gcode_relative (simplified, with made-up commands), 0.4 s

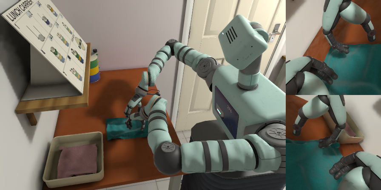R 457 -244 46, 1 1 -100, 88 48 1, 44, tips 13 11 105, 18 68 105, 3 68 106. L 457 -148 47, 1 -1 -100, -89 46 -1, 43, tips 13 -12 105, 18 -67 105, 3 -67 105. Base. Camera 527 540 753, -12 -80 -59, -99 14 1

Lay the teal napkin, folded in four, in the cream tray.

T1 G91 G1 X0.2 Y2.9 Z-25.8 A-0.3 B0.7 C-0.5 S44.3
T2 G91 G1 X0.0 Y2.6 Z-26.8 A0.0 B0.0 C-0.5 S43.1
